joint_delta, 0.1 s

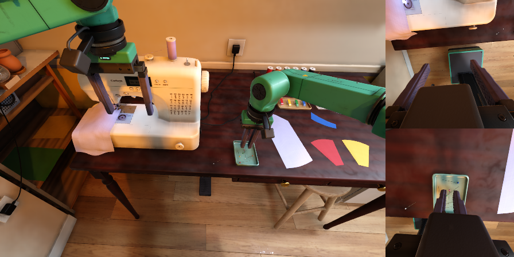R joints 101 39 -115 75 -77 74 -145, 499 -160 38, 0 0 -100, -4 -100 0, 13. L joints 131 49 -102 111 122 -99 62, 422 160 253, 0 0 -100, 0 -100 0, 80. Torso joints 627. Camera 133 4 518, 67 3 -75, 5 -100 0

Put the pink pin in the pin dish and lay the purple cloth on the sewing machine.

R534528503506492509482500 L500499500500500500500500
